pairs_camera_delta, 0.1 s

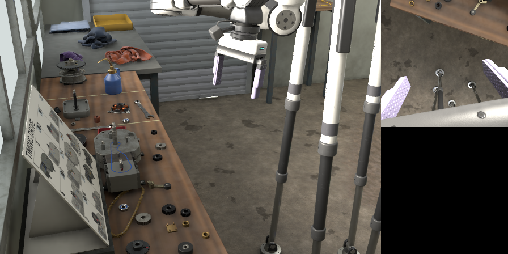R 111 -100 1094, -11 93 36, -72 -33 61, 110. Base. Camera 690, 0 -90 -43

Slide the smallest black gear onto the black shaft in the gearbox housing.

position x=+0 y=+0 z=+0 rotation rx=+0.0 ry=+0.0 rz=+0.0 | base forward=+25 left=-33 turn_left=+0.1
